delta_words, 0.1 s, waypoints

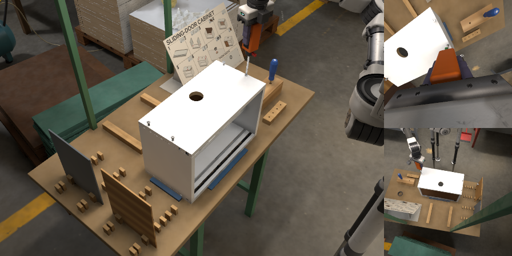R 202 685 1064, -1 100 1, 81 0 58, 42. Base. Camera 1114, 0 72 69, 100 -1 0

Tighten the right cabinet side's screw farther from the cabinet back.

R left 1 down 11 away 1 tipaway 0 close 10 B500500500
